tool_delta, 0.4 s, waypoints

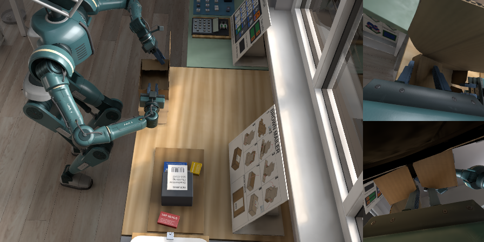R -111 1345 1382, -1 1 100, -99 -10 -1, 22. L -73 1339 1564, 57 77 -29, 1 -36 -93, 47. Base. Camera 1417, 1 75 66, 100 -2 0

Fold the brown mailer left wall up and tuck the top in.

R503500500500501500501 L490500519516499512497 B500500500
